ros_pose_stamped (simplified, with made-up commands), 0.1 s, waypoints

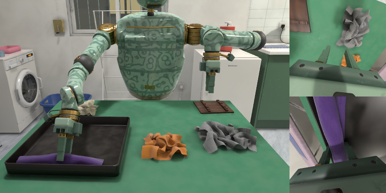R 776 -250 38, 61 0 -80, -80 -1 -61, 42. L 457 267 173, 17 0 -99, 99 0 17, 46. Base. Camera 1364 59 479, -93 -7 -36, -7 100 -1
right_pose: {position: {x: 0.7760, y: -0.2501, z: 0.0376}, orientation: {x: -0.675, y: 0.665, z: -0.228, w: 0.223}}
right_gripper: {position: 0.0423}
left_pose: {position: {x: 0.4570, y: 0.2669, z: 0.1727}, orientation: {x: 0.703, y: 0.706, z: 0.060, w: 0.061}}
left_gripper: {position: 0.0464}
base: {forward: 0.0000, left: 0.0000, turn_left: 0.000}

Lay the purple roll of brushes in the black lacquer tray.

right_pose: {position: {x: 0.7765, y: -0.2499, z: 0.0394}, orientation: {x: -0.672, y: 0.665, z: -0.231, w: 0.230}}
right_gripper: {position: 0.0553}
left_pose: {position: {x: 0.4577, y: 0.2662, z: 0.1730}, orientation: {x: 0.703, y: 0.706, z: 0.057, w: 0.058}}
base: {forward: 0.0002, left: 0.0000, turn_left: 0.000}
